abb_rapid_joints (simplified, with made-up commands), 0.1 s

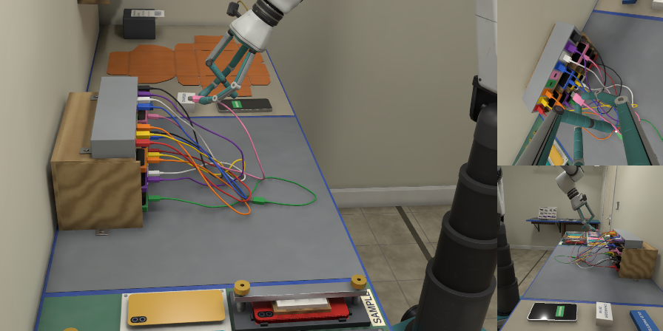R joints 103 66 -106 120 -123 77 81, 550 -316 1062, 53 -21 -82, -76 30 -57, 39, tips 0 53 154, 12 2 198, -12 2 198. Torso joints 458. Base. Camera 1068 762 1596, -44 -74 -50, -87 48 5
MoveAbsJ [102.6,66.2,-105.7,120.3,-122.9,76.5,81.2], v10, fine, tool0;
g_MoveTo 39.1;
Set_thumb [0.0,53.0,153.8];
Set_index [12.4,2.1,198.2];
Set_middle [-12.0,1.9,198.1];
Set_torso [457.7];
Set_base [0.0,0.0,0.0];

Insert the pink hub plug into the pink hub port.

MoveAbsJ [101.3,64.1,-106.2,113.1,-122.9,72.3,77.7], v300, fine, tool0;
g_MoveTo 23.8;
Set_index [-4.7,0.6,193.1];
Set_middle [5.4,0.3,192.3];
Set_torso [456.7];
Set_base [0.1,0.0,0.0];
